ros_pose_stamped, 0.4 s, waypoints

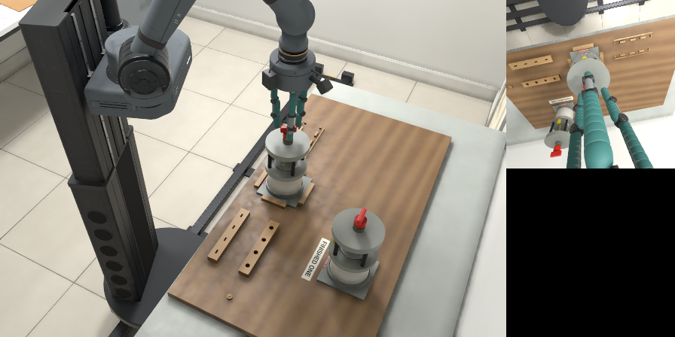R 440 -59 236, 0 -1 -100, -20 98 -1, 46. Base. Camera 482 -1013 1070, -9 69 -72, 99 13 0
pose: {position: {x: 0.4396, y: -0.0591, z: 0.2362}, orientation: {x: -0.102, y: 0.995, z: -0.005, w: 0.000}}
gripper: {position: 0.0458}
base: {forward: 0.0000, left: 0.0000, turn_left: 0.000}

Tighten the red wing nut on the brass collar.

pose: {position: {x: 0.4398, y: -0.0620, z: 0.2362}, orientation: {x: -0.366, y: 0.931, z: -0.005, w: 0.002}}
base: {forward: -0.0001, left: -0.0002, turn_left: 0.000}
